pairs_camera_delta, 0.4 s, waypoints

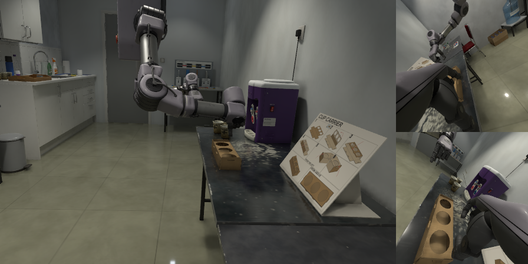R 148 5 1144, 1 90 44, 26 -43 87, 25, tips 16 19 108, 23 74 110, 5 44 74, -11 40 66, -27 38 59. L -30 -100 1462, -2 99 11, -23 -11 97, 71, tips 15 12 123, 26 -105 125, 5 -44 74, -11 -40 66, -27 -37 59. Base. Camera 1192, 5 -97 -25

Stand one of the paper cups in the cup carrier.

R: position x=-1 y=+0 z=+3 rotation rx=+0.1 ry=+0.0 rz=+0.0 grip=+1 thumb thumb_x=+0 thumb_y=+0 thumb_z=+0 index index_x=+0 index_y=+0 index_z=+0 middle middle_x=+0 middle_y=+0 middle_z=+0 ring ring_x=+0 ring_y=+0 ring_z=+0 little little_x=+0 little_y=+0 little_z=+0 | L: position x=-1 y=-1 z=+3 rotation rx=+0.1 ry=-0.2 rz=+0.0 grip=+1 thumb thumb_x=+0 thumb_y=+0 thumb_z=+0 index index_x=+0 index_y=+1 index_z=+0 middle middle_x=+0 middle_y=+0 middle_z=+0 ring ring_x=+0 ring_y=+0 ring_z=+0 little little_x=+0 little_y=+0 little_z=+0 | base forward=+10 left=+102 turn_left=-1.9
